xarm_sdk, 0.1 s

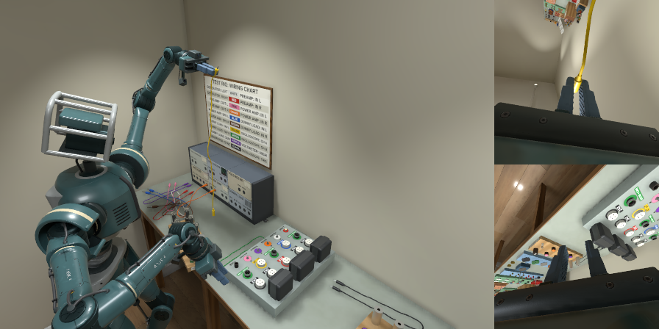R 483 -221 1065, 49 9 -87, -17 98 0, 29. L 439 223 1604, 79 -56 -23, 58 82 0, 10. Base. Camera 579 -894 1779, -2 90 -44, 100 1 -2
right.set_servo_cartesian([482.9, -221.2, 1064.9, 180.0, 29.6, -170.1])
right.set_gripper_position(221)
left.set_servo_cartesian([438.8, 222.7, 1603.8, -179.8, 76.5, 144.9])
left.set_gripper_position(79)
base.move(0.0, 0.0, 0.0)

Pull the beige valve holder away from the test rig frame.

left.set_servo_cartesian([438.6, 222.7, 1603.6, -179.8, 76.5, 144.9])
left.set_gripper_position(0)
